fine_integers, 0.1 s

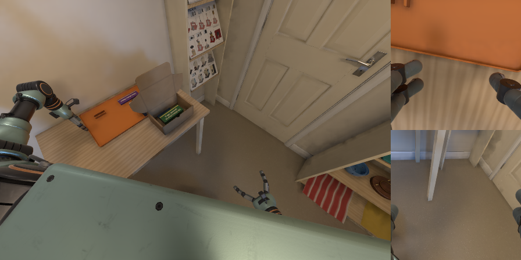R 293 -222 0, 79 37 -50, 56 -77 32, 126, tips 0 -75 146, 12 74 147, -12 74 147. L 377 714 99, 1 0 -100, -41 -91 -1, 74, tips 0 47 146, 12 -45 147, -12 -45 147. Base. Head 12 58. Camera 111 16 686, 52 11 -85, 21 -98 0
29344,-22157,47,-24677,-10621,-15600,12610,0,-7489,14558,1151,7362,14674,-1151,7362,14674,37746,71373,9880,-30671,6620,-125,7436,0,4668,14555,1152,-4483,14690,-1151,-4473,14691,0,0,0,2103,10120

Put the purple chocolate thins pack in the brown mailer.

29602,-22151,-47,-24683,-10617,-15548,12610,0,-7487,14559,1151,7360,14675,-1151,7360,14675,38026,71366,9746,-30682,6620,-49,7484,0,4648,14557,1151,-4516,14691,-1152,-4455,14691,5053,-182,-293,2097,10120
